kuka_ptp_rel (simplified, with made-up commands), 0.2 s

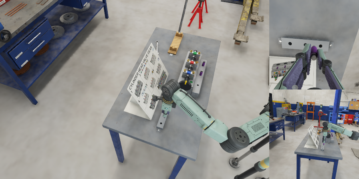R joints -77 102 80 81 -100 -101 149, 692 331 114, 0 1 -100, -41 91 0, 14. Torso joints 602. Base. Camera 430 861 1107, 42 -44 -80, -75 -66 -3

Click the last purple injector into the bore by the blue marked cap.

PTP_REL {A1 0.66, A2 2.57, A3 -2.37, A4 4.36, A5 -3.61, A6 -1.45, A7 -5.74}
GRIP(7.6)
